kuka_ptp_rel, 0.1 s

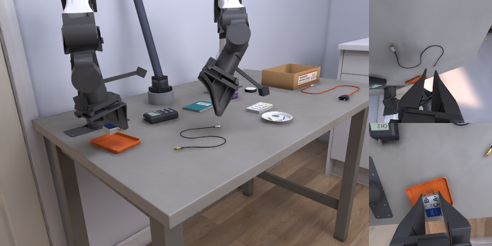R joints -26 -8 130 65 81 62, 241 -317 56, -5 19 -98, 100 3 -4, 34. L joints 45 37 73 42 61 -77, 403 -112 70, -5 -63 -77, 78 -51 36, 18. Camera 909 -681 315, -71 62 -34, 67 74 -5

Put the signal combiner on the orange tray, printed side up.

R: PTP_REL {A1 -0.19, A2 -0.34, A3 1.02, A4 -0.58, A5 0.13, A6 -2.26}
R: GRIP(24.1)
L: PTP_REL {A1 0.00, A2 -0.01, A3 0.11, A4 -0.10, A5 0.00, A6 -0.01}
L: GRIP(17.6)
